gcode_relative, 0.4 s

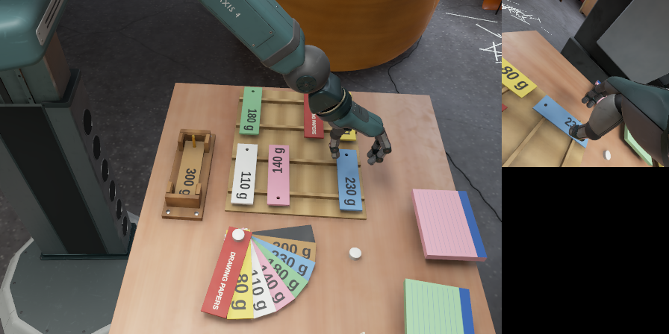R 112 722 914, 0 0 -100, 9 100 0, 53, tips 15 13 124, 21 81 125, 4 81 126. Base. Camera 713 506 1583, -65 2 -76, 2 100 1

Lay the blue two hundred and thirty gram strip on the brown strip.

G91 G1 X0.9 Y1.8 Z-53.2 A0.1 B-0.4 C0.5 S52.6
